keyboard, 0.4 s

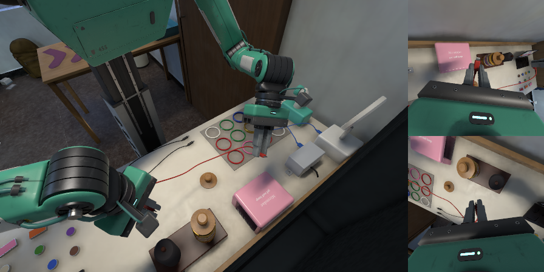R -137 428 137, 21 97 11, -39 19 -90, 7. L 127 421 281, -16 74 -65, -90 -38 -22, 11. Base. Camera 1479, -4 78 63, 100 5 0

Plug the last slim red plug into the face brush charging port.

R> a1 x7 L> a1 x11 B 0 1 0.7
